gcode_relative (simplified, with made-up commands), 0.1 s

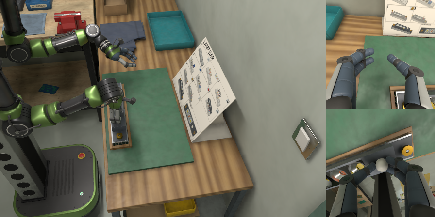R 425 -137 99, -2 -3 -100, -26 -97 3, 20, tips 0 -18 144, 12 20 146, -12 19 145. L 534 187 132, 82 -6 -58, -8 -100 0, 29, tips 0 24 145, 12 -23 146, -12 -23 147. Base. Camera 446 -962 1058, 14 65 -74, 98 -18 3

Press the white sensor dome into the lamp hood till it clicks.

T1 G91 G1 X-0.3 Y0.0 Z0.3 A-0.1 B0.1 C0.0 S25.7
T2 G91 G1 X-0.4 Y0.0 Z0.2 A0.0 B0.0 C0.0 S29.4
